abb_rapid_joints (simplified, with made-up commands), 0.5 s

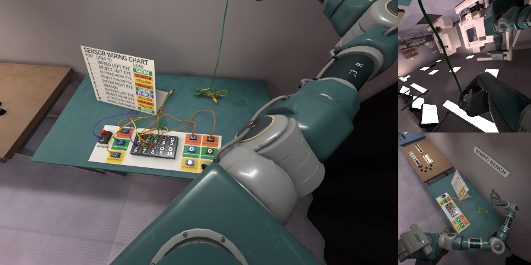R joints 29 98 -28 67 28 97 -22, 431 -493 639, 70 45 56, -45 88 -14, 1, tips 15 35 124, 16 58 126, 6 45 62, -10 43 55, -22 42 50. Torso joints 855. Base. Head -44 64. Camera 97 -51 694, 31 -30 -90, -70 -72 0
MoveAbsJ [29.0,98.4,-28.3,66.6,28.0,97.3,-22.1], v10, fine, tool0;
g_MoveTo 1.5;
Set_thumb [15.3,35.3,124.2];
Set_index [15.7,58.5,125.8];
Set_middle [6.5,45.0,62.4];
Set_ring [-9.9,42.9,55.4];
Set_little [-21.9,42.1,50.3];
Set_torso [854.5];
Set_base [0.0,0.0,0.0];
Set_head [-44.1,63.9];

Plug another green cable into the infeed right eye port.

MoveAbsJ [40.8,117.2,-41.8,82.8,42.9,74.3,-28.6], v200, fine, tool0;
g_MoveTo 0.0;
Set_thumb [18.8,61.7,112.8];
Set_index [21.1,30.6,113.1];
Set_middle [6.4,45.0,62.4];
Set_ring [-10.4,42.8,55.7];
Set_little [-21.4,42.1,50.8];
Set_base [0.0,0.1,0.0];
Set_head [-44.0,63.8];
